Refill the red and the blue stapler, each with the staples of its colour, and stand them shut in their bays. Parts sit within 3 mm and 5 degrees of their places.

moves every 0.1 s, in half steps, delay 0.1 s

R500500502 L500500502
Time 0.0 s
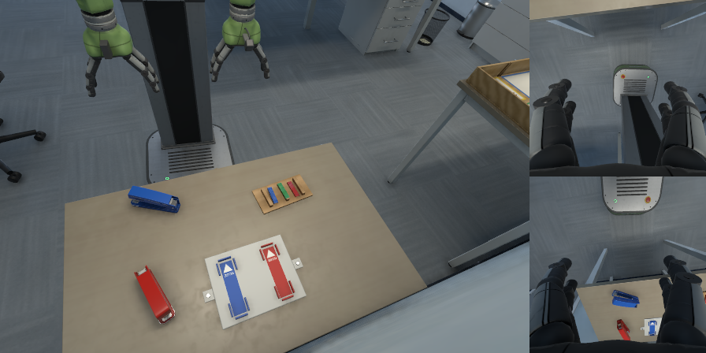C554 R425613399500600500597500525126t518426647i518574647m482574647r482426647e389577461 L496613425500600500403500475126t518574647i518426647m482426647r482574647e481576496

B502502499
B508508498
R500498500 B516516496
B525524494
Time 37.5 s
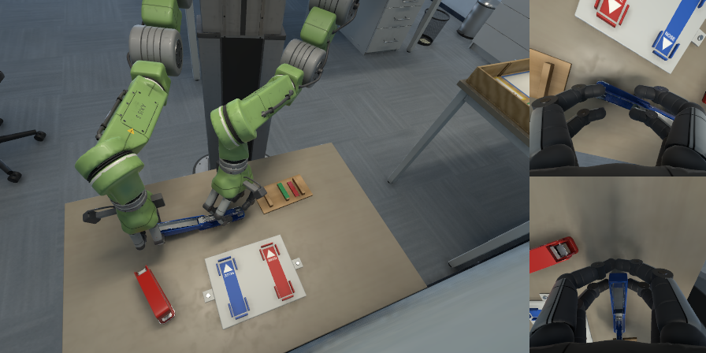C554 R452651319502600500462500592000t518491641i518503639m482519645r482482645e452585396 L498650336500598480438484423036t518528631i518476631m482476630r482524631e536595415

Rt500487505i500517507m500498500r500502500 L517506513510436525500t500494500i500504500
Rt500499500i500501500m500484494r500515494 L517508515512436523500
Rt500518492i500477487m500467484r500533484 L515506513512436523500t500497500
Rt500530483i500462474m500456472r500544472 L515508513514434523500t500499499i500504499m500504499r500496499
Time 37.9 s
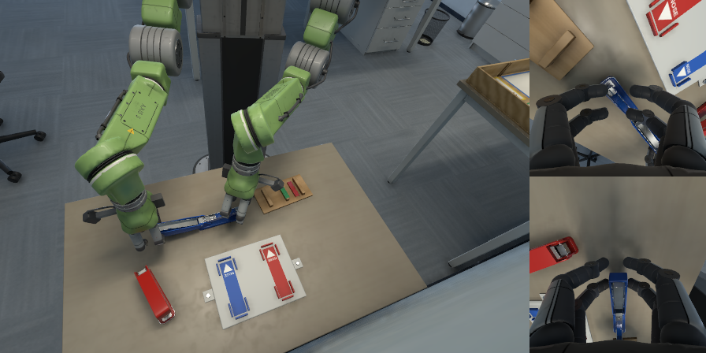C554 R452651319502600501462500592014t518483644i518513643m482520646r482481646e452585396 L501651338491598485481484403026t518522631i518480631m482480630r482520631e540597417

Rt500522487i500471480m500457473 L515510513517436521500t500501500i500501500m500501500r500499500
Rt500512493i500484490m500462478r500537478 L515510513517438519500t500499499i500502499m500502499r500498499
Rt500506498i500492497m500470486r500529486 L511514513515448517500t500498500i500498500m500499500r500502500
Rt500499500i500501501m500479491r500521491 L507518509509468511500
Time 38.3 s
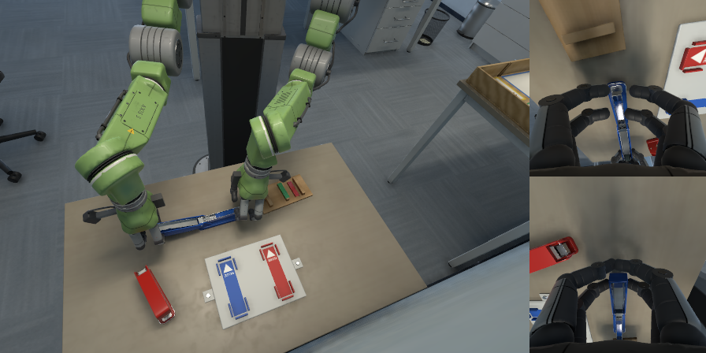C554 R452651319502600501462500592000t518492640i518502638m482519645r482482645e452585396 L504654341482598490528496404023t518521630i518482630m482482630r482518630e542599419

Rt500493503i500509505m500488496r500511496 L506524504506484504500m500499501r500502501
Rt500487504i500518507m500498500r500501500 L502530502
Rt500491503i500513505m500494498r500506498 L498532502
R502496502t500509496i500489494m500475489r500524489 L500528502
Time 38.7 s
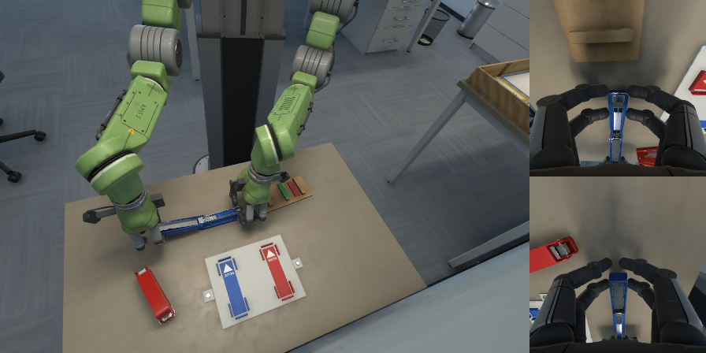C554 R452651319502600501462500592014t518482644i518513644m482521646r482480646e452585396 L504659341479598492539501408023t518519630i518480630m482481631r482520631e543600419

R502490502t500526487i500467479m500460477r500540477 L502518502
R504480504t500527485i500464476m500457473r500543472 L502510502
R508470505t500515491i500479486m500459475r500541474
R512462507t500508496i500488494m500466483r500534483 L502506504
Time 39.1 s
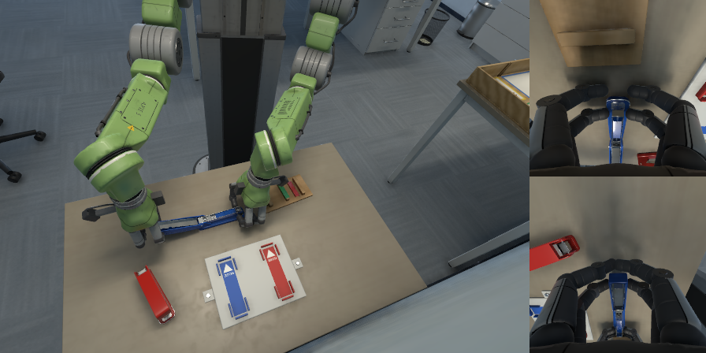C554 R452649320502600500462500592000t518492640i518502637m482519645r482482645e452585397 L504662341479597491538500408023t518519630i518480630m482481630r482519630e543601419

R516458507t500502499i500496499m500475489r500525489 L502506504500500500500m500499501
R519458509t500495502i500505503m500484494r500516494e506478502 Le500504502
R525460512t500489504i500514506m500494498r500507498
R531460514t500487505i500518507m500499500r500502500 Lr500501502
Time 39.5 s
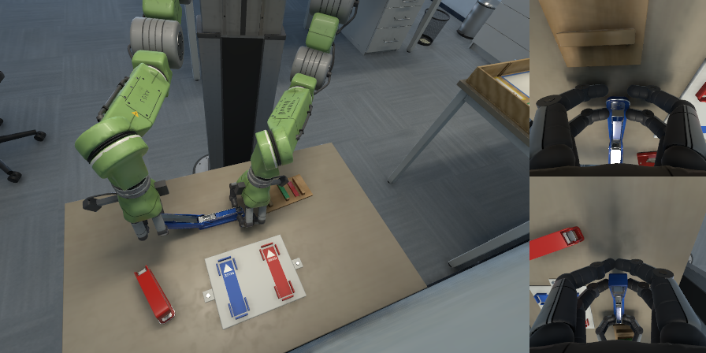C554 R456641321501600500462500592000t518489641i518504639m482519645r482481646e453582398 L504662341479597491538500408023t518519630i518480630m482481630r482519630e543601419

R533464514t500501500i500501500m500485494r500516494 Lm500499502
R535468517t500518491i500477487m500467484r500533483 Lm500498502
R539472517t500529484i500462475m500456473r500544472
R543476519t500521488i500471480 Lm500498502
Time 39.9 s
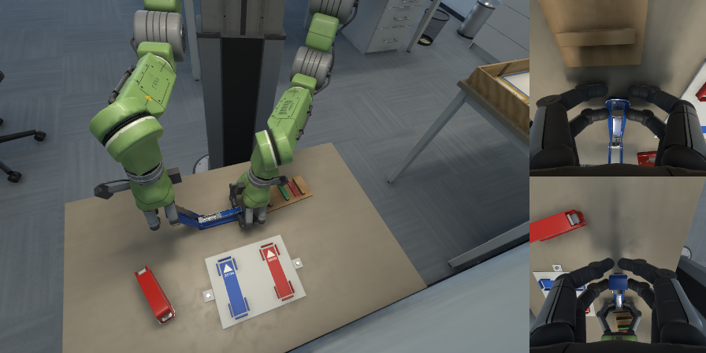C554 R463634324501600500462500592000t518492640i518503638m482519645r482481646e454579400 L504662341479597491538500408023t518519630i518480630m482481630r482519630e543601419

R545482519t500512494i500483490m500462479r500538478 Lr500502502
R545488521t500506498i500492497m500470486r500530485
R547492521t500499500i500500501m500479491r500521491 Lm500498503r500502503
R547496521t500493503i500509505m500489497r500512496
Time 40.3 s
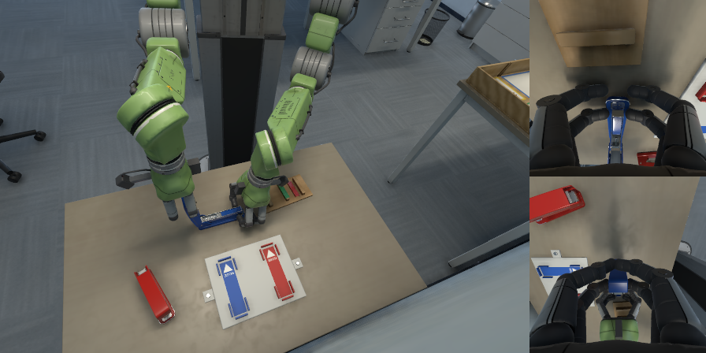C554 R472631328501600500462500592000t518492641i518503639m482519645r482481646e456578403 L504662341479597491538500408023t518519630i518480630m482481630r482519630e543601419

R547504521t500486505i500518507m500499500r500502500
R545510521t500490504i500514505m500496499r500505499
R543514519t500504498i500495497m500483493r500518493 Lm500497502r500503502
R541518519t500520491i500475486m500469485r500532484
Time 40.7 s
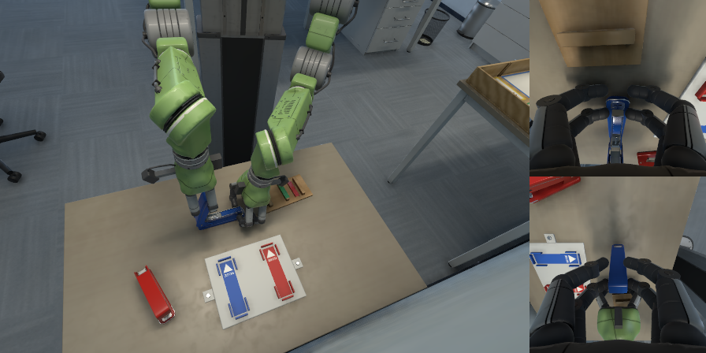C554 R481632332501600500462500592021t518480645i518517645m482520646r482480646e458579404 L504662341479597491538500408023t518519630i518480630m482481631r482519631e543601419

R537522517t500528485i500463476m500458474r500543473
R531524514500500500500t500519489i500474483m500459475r500542474
R525522512500500502500t500513493i500482489m500462478r500540477 Lr500504502
R519518511500500504500t500502499i500496499m500475489r500526488
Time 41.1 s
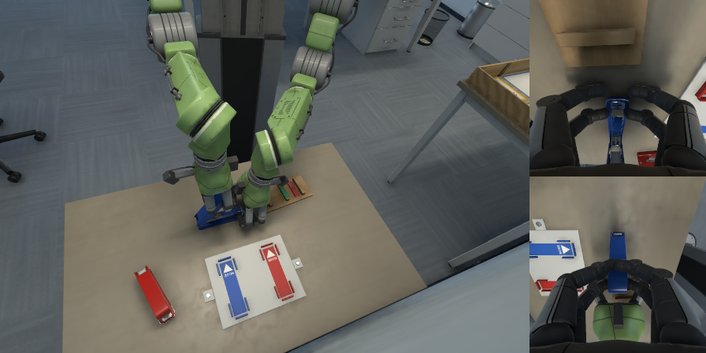C554 R488636334501600500462500592000t518492640i518502637m482518645r482481645e459582406 L504662341479597491538500408023t518519630i518480630m482481630r482519630e543601419

R513514509498500504500t500486504i500517507m500496499r500504498
R508508505t500478506i500528509m500508502r500493501
Rm500509502r500492501
R498500500502500496500t500490502i500516503m500510501r500493501 Lm500496503r500504503
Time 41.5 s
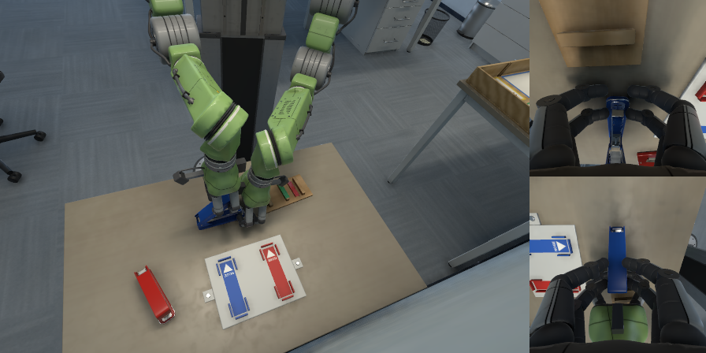C554 R491639336498600499462500592027t518476645i518520645m482521646r482477646e460583406 L504662341479597491538500408023t518519630i518480630m482481630r482519630e543601419

R494504500505500490500i500505500m500504500r500496500
R490510497510500479500t500501500r500499500
R488512495512500469500i500499500m500499500r500501500
R486514495513500465500 Lr500505503
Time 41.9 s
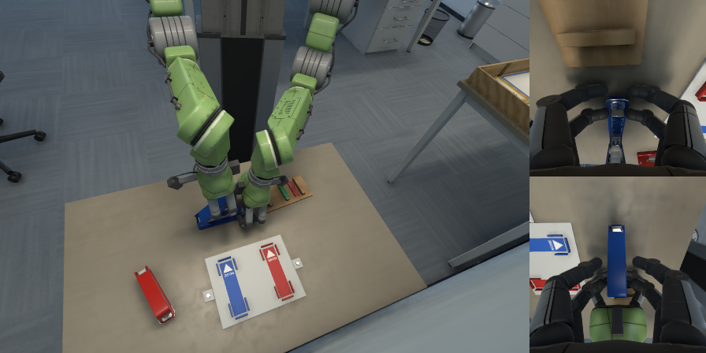C554 R490641336509600504462499592041t518471646i518529646m482528647r482472646e459584406 L504662341479597491538500408023t518519630i518480630m482481630r482519631e543601419

R486516495515500465500t500501500m500499500
R484518495515500463500i500499500
R486516495513500465500
R490514497510500473500t500501500i500498500
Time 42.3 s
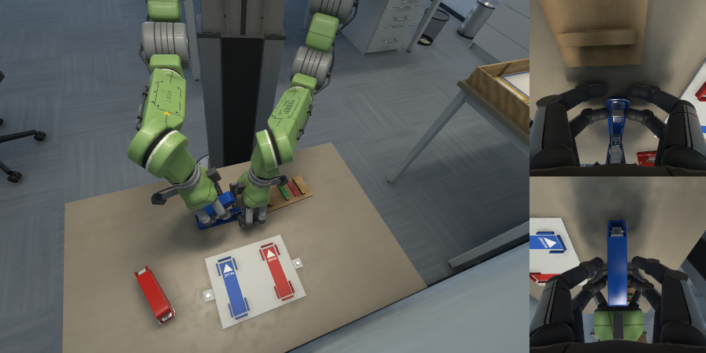C554 R488644334534593514462500592039t518472646i518528646m482527647r482473647e456585402 L504662341479597491538500408023t518519630i518480630m482481630r482519631e543601419

R494508498507500482500i500499500 Lm500495503
R496504500i500499500
hold
R500500502500500500500 Lr500506503
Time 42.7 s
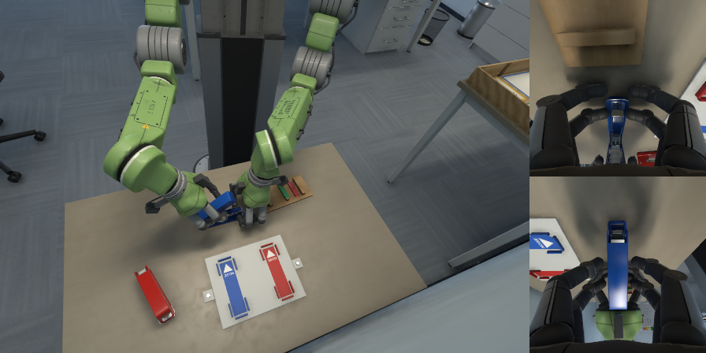C554 R487645334544588518462500592038t518473646i518527646m482527647r482473647e454586399 L504662341479597491538500408023t518519630i518480630m482481630r482519631e543601419

R502498502
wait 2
R496498500502502494500
R494496500505502486500t500502500i500498500m500497500r500503500
R494496500505502486500t500504500i500495500m500495500r500505500e493512491 Lm500495503
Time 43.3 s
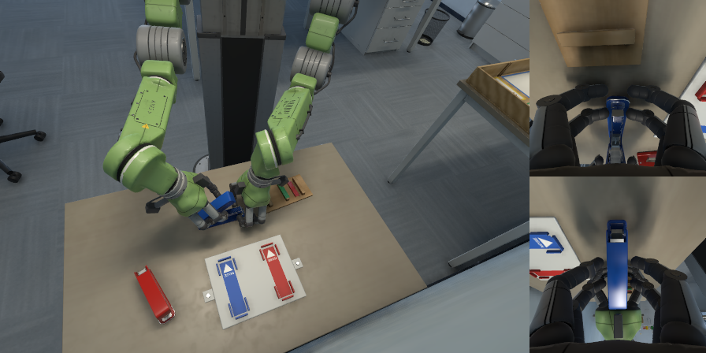C554 R487645334545587519462500593037t518473646i518527646m482527647r482473647e454586399 L504662341479597491538500408023t518519630i518480630m482481631r482520631e543601419

R496496500505502490500m500495500r500505500e494520494 Le500502500
R498496500502502494500t500504500i500495500m500495500r500505500
Rt500504500i500495500m500495500r500505500
R502500502500500502500i500495500m500495500r500505500 Lr500504502
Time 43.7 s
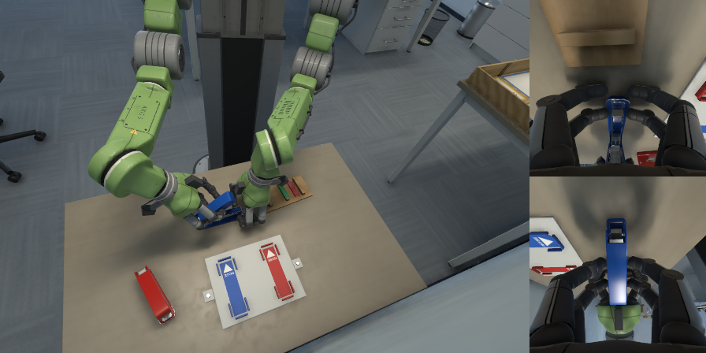C554 R486644334552583520464500593029t518477646i518522646m482522647r482478647e453589398 L504662341479597491538500408023t518519630i518480630m482480631r482520631e543601419

R504502502498500506500t500499500i500499500m500499500r500500499
R508504505495500514500t500511496i500483493m500482493r500519493
R510506507490500523500t500524489i500466482m500465481r500536481
R514508507488500529500t500533482i500455471m500455470r500546470
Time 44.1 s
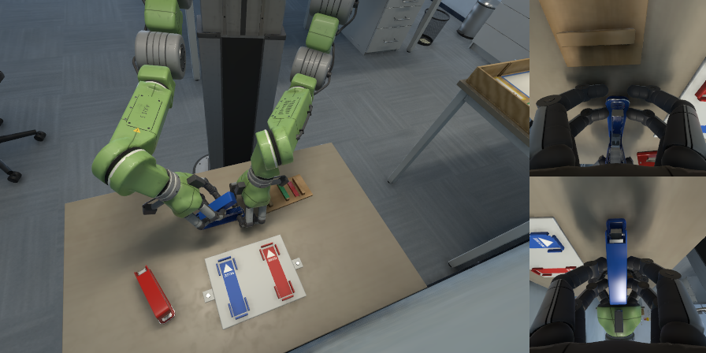C554 R486645334549585519464500593024t518479646i518519646m482519647r482479646e453589399 L504662341479597491538500408023t518519630i518480630m482480631r482520631e543601419

R514510507488500531500t500532483i500457472m500456471 Lr500503502
R514512507488500531500m500457472r500545471
R512512507488500531500r500544472
R512512505488500531500
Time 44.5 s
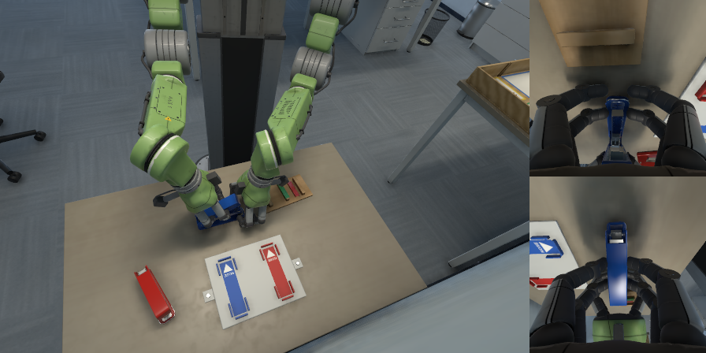C554 R489647335529595511464500593021t518481645i518518645m482518645r482481646e456590404 L504662341478597491538500408023t518519630i518480630m482480631r482520631e543601419

R510512505488500529500
R508510505490500525500 Lr500502502
R506510504492500522500
R506508502493500518500
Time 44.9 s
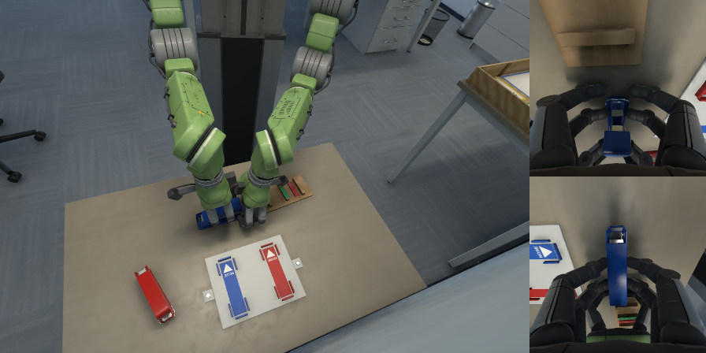C554 R490650336509600503464500593021t518481645i518518646m482518645r482481645e459590406 L504662341478597491538500408023t518519630i518480630m482480631r482520631e543601419

R504504502493500516500 Lm500496502
R502504502495500512500 Lr500502502
R502504502497500508500 L502506504
R500502500500500500500 L502502504
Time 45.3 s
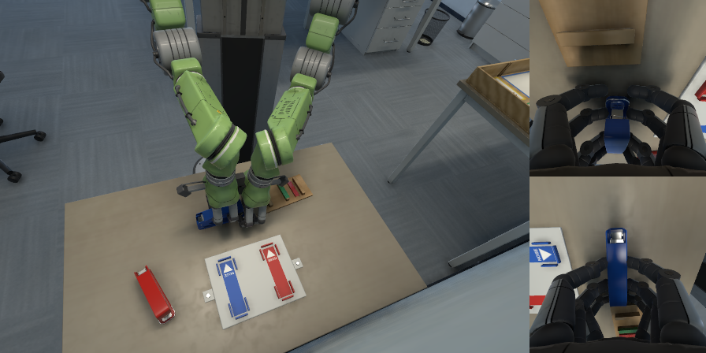C554 R491651336497600499464500593021t518481645i518518646m482518645r482481645e460590406 L504662341479597491538500408023t518519630i518480630m482480631r482520631e543601419

R498498500502498494500 L506496506m500497502
R498496500502500494500 L517486511r500501502
R498496502500500496500 L533476514500502500500m500501500
R500492502500500498500 L545468517500504500500m500503498r500499499
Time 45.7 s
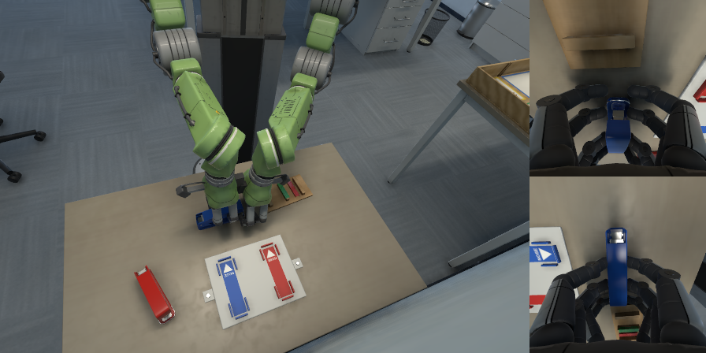C554 R491651336499600500463500593021t518481645i518518646m482518645r482481645e460590406 L505661342479597492538500408023t518519630i518480630m482477632r482521632e544601420

R500486502 L547466519r500498498
R502484502 L535472515
R500486502 L519484509
Lm500501500
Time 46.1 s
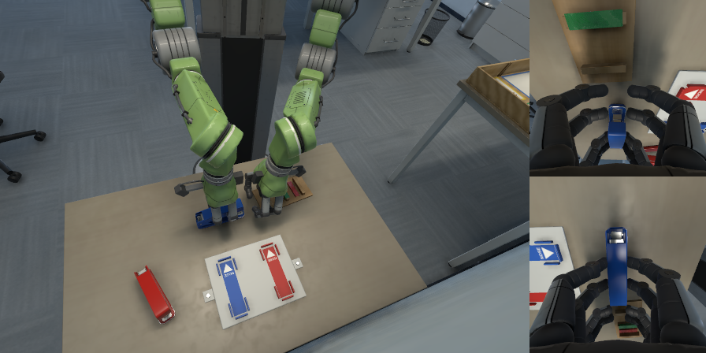C554 R491649336500600500464500593021t518481645i518518645m482518645r482481645e460590406 L514655345478597491537500407023t518519630i518480630m482480631r482520631e547601425

R500494500
hold
hold
hold
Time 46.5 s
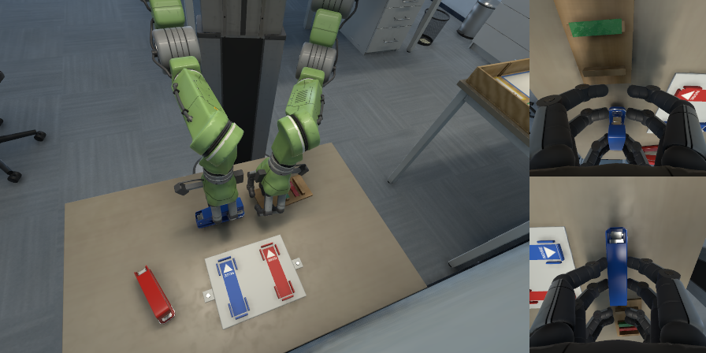C554 R491648335500600500464500593021t518481645i518518645m482518645r482481645e460590406 L515654345479597492537500407023t518519630i518480630m482480631r482520631e547601425

hold
hold
hold
R500496502
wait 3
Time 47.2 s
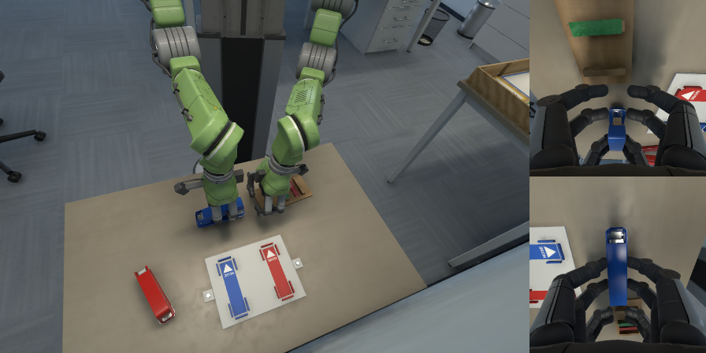C554 R491648336500600500464500593021t518481645i518518645m482518645r482481645e460589406 L515654345479597492537500407023t518519630i518480630m482481631r482520631e547601425

R500492500 L506496502500498500500
R502484496500496500500 L512494505500496500500
R505474482500482500500 L520492507500492500500
R508470469500466500500 L525492510500488500500
R511472455500450500500 L528492508500486500500
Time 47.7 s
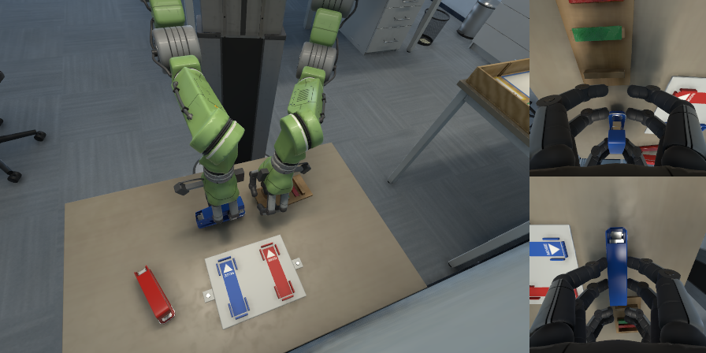C554 R491646334500600500459500591021t518481645i518518645m482518645r482481645e461588405 L517653346479597491539500408023t518519630i518480630m482481631r482520631e547601426

R514480449500438500500 L528490508500486500500
R516484445500434500500 L524492506500488500500
R514486445500434500500 L518492505500492498500
R514488445500434500500 L512496505500496498500
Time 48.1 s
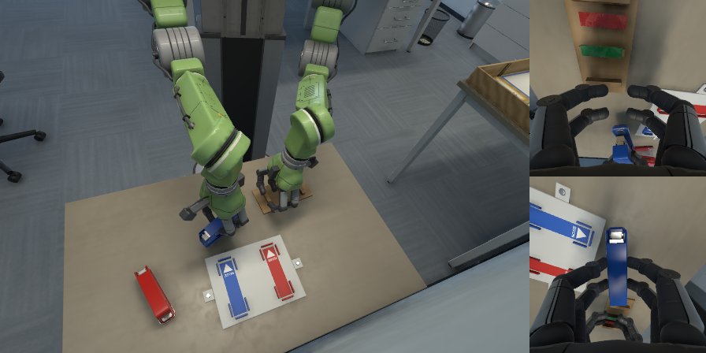C554 R494641323500600501426499567021t518481645i518518645m482518645r482481645e464583394 L523651347480597489548500412023t518519630i518480630m482481631r482520631e549601429

R514492443498432498500 L504498504500498500500
R514494443498432498500 L500500502
R514496445498434498500
R516498445500434498500
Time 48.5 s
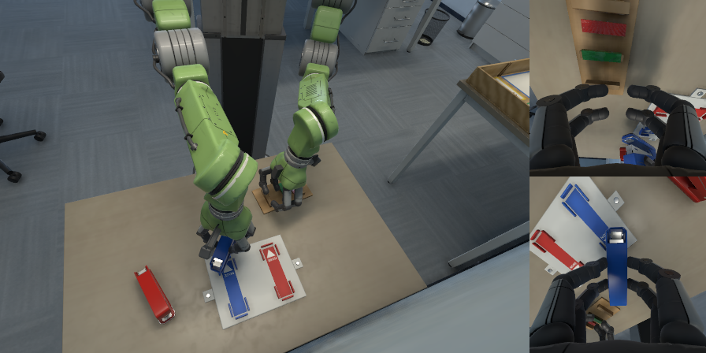C554 R497640311500600501403499525021t518481645i518518645m482518645r482481645e469578382 L524651347480597489550500413023t518519630i518480630m482481631r482520631e549601430

R514502445500434500500
R514508445498440500500
R514514449498448498500
R511516463498466498500
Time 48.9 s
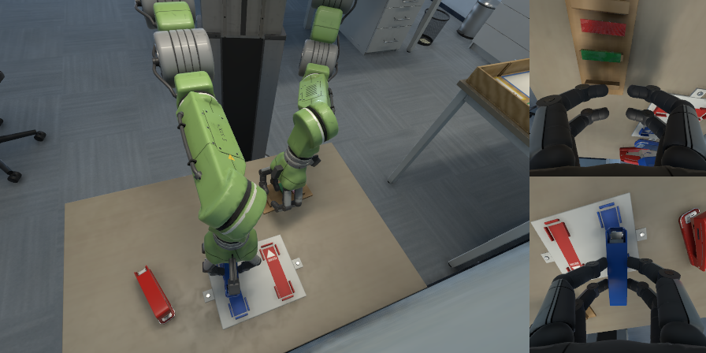C554 R500641299499600502402500479021t518481645i518518645m482518645r482481645e473571370 L524651347480597489550500413023t518519630i518480630m482481631r482520631e549601430

R506514478498484498500
R501510492498496500500
hold
hold
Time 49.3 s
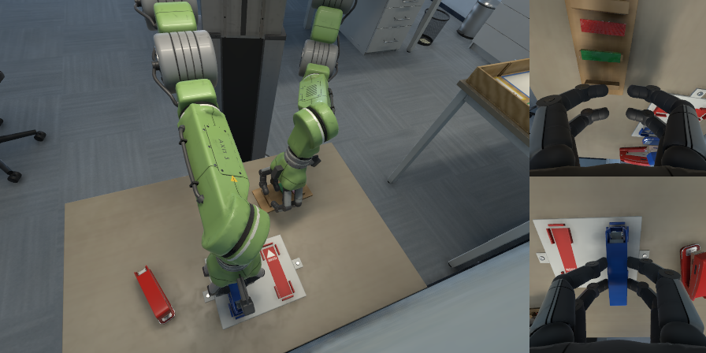C554 R501645293500600502407501464021t518481645i518518645m482518645r482481645e475568364 L524651347480597489550500413023t518519630i518480630m482481631r482520631e549601430

hold
hold
R500502502
R500506502
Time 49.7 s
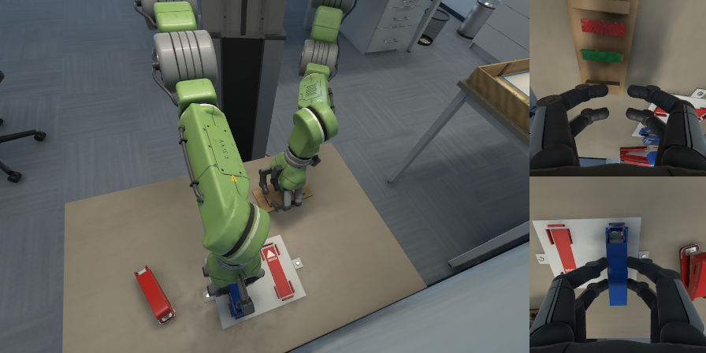C554 R501645293500600501407500464021t518481645i518518645m482518645r482481645e475568364 L524651347480597489550500413023t518519630i518480630m482481631r482520631e549601430

R500510500
R500514500
R500514502
R500512504
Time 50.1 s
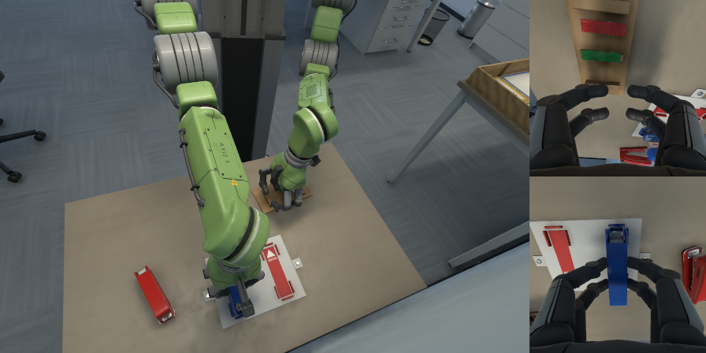C554 R501647293500600501407500464021t518481645i518518645m482518645r482481645e475569363 L524651347480597489550500413023t518519630i518480630m482481631r482520631e549601430

R500508502
R500504502
hold
hold
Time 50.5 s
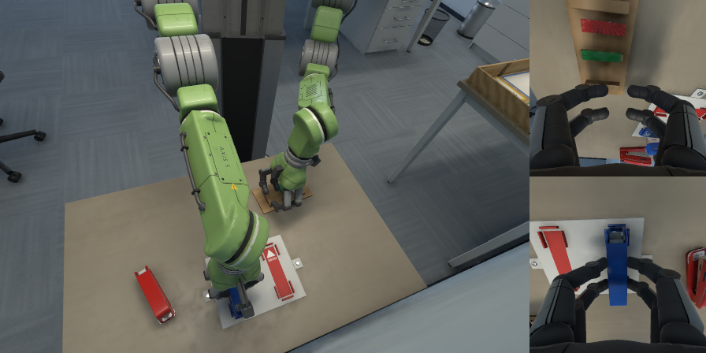C554 R502650293500600501407500464021t518481645i518518645m482518645r482481645e475569363 L524651347480597489550500413023t518519630i518480630m482481631r482520631e549601430

R498498504
hold
Ri500457471r500544473
hold
R500498502t500524489i500465481m500465482r500535483
Rt500509497i500487496m500487496r500513496
Rt500499500i500500501m500500501r500500501
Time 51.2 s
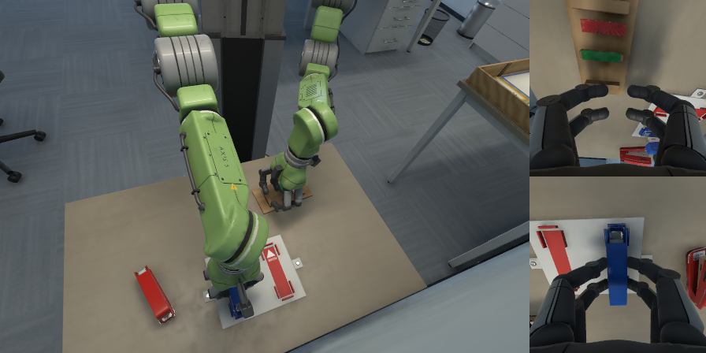C554 R501650293500600501407500464021t518481645i518518646m482518646r482481646e475570363 L524651347480597489550500413023t518519630i518480630m482481631r482520631e549601430

Rt500499500i500501500m500501500r500499500
Rt500499499i500501499m500501499r500499499
R500492502t500499499i500501499m500501499r500499499
R498482502t500495500i500507500m500506500r500494500
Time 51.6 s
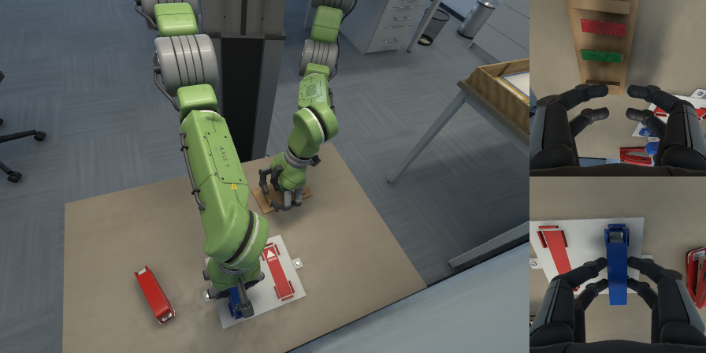C554 R502650293500600501407500464026t518478645i518521646m482521646r482478646e475570363 L524651347480597489550500413023t518519630i518480630m482481631r482520631e549601430

R496468502t500490501i500511500m500511500r500490500
R494462502t500492501i500509500m500509500r500492500
R488460501500502500500i500505500r500495500
R482464501500508500500m500502500
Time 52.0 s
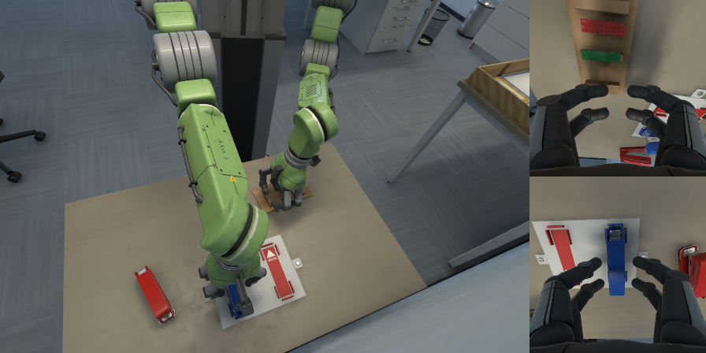C554 R501644293500600501407500464044t518470646i518530646m482530646r482470646e475568364 L524651347480597489550500413023t518519630i518480630m482481631r482520631e549601430

R476468498500530500500
R472474498500552500500
R468476498500568500500
R464480497500576500500
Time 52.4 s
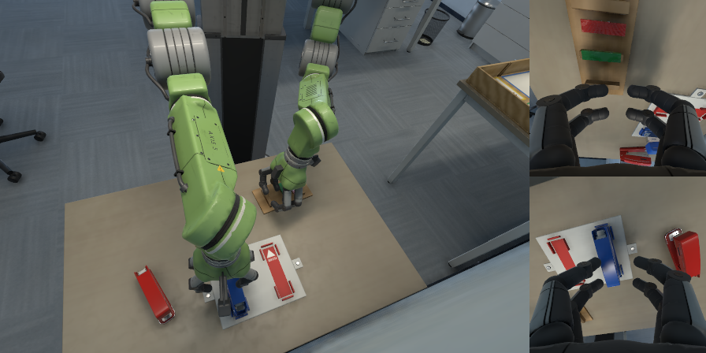C554 R496637292500600501401500489045t518469646i518531646m482531646r482469646e472568365 L524651347480597489550500413023t518519630i518480630m482481631r482520631e549601430

R462482497500580502500
R462486497500582502500
R462488497500582500500
R462490497500580500500
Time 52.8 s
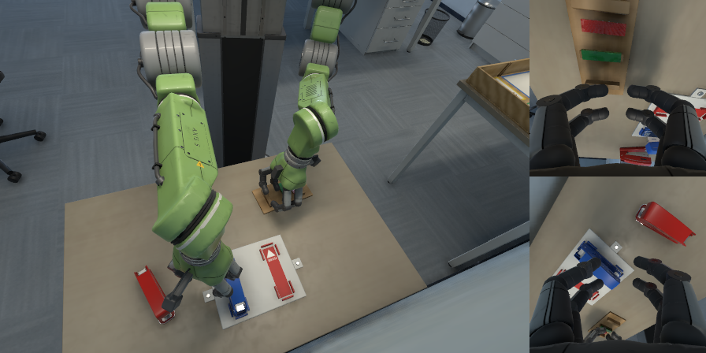C554 R488634291500600500411500546045t518469646i518531646m482531646r482469646e468570366 L524651347480597489550500413023t518519630i518480630m482481631r482520631e549601430

R462492497500580500500
R462494497500580502500
R460496497500580502500
R462496495500580500500
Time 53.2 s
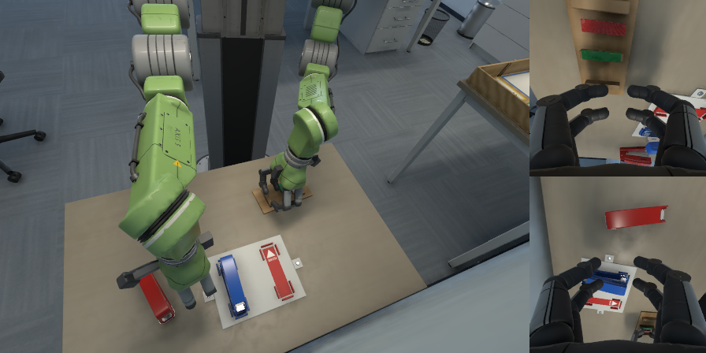C554 R480633290500600500450500587045t518469646i518531646m482531646r482469646e465572366 L524651347480597489550500413023t518519630i518480630m482481631r482520631e549601430

R460496495500582500500
R460498497500582500500
R460502497500580500500
R462504497500580500500e484502493
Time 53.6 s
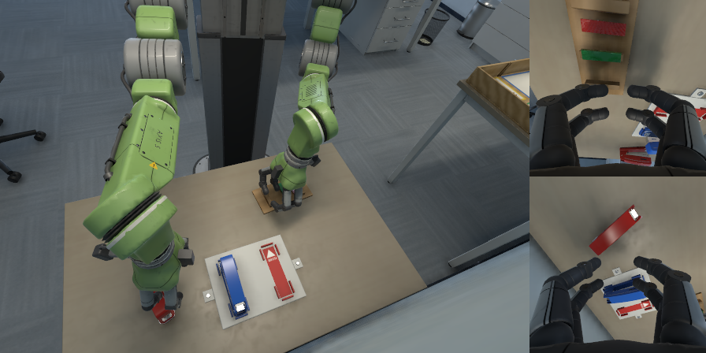C554 R472633289500600500507500600045t518469646i518531646m482531646r482469646e461574365 L524651347480597489550500413023t518519630i518480630m482481631r482520631e549601430

R462504495500580500500
R464508497500580500500
R466514498500574502500
R470516498500564502500
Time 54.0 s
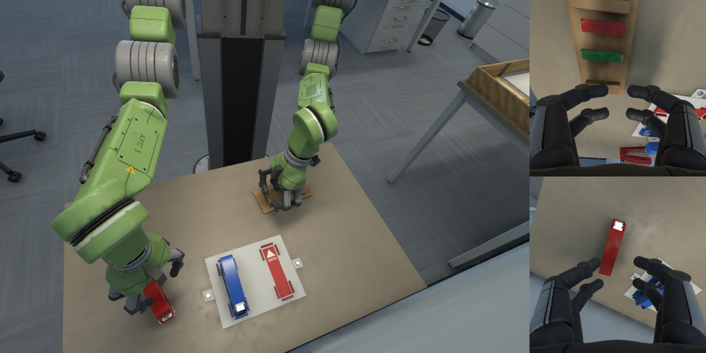C554 R464635288500600500560500580045t518469646i518531646m482531646r482469646e458575365 L524651347480597489550500413023t518519630i518480630m482481631r482520631e549600430

R478518500500542500500
R486516501500520500500
hold
hold
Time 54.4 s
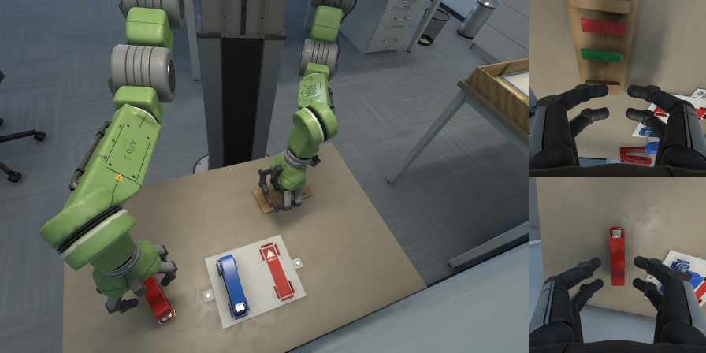C554 R460638287500600500578500562045t518469646i518531646m482531646r482469646e456577364 L524651347480597489550500413023t518519630i518480630m482481631r482520631e549600430

R502498502
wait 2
R500510502
R500524504t500502501i500498501m500498501r500502501
R500538504t500504501i500496501m500496501r500504501
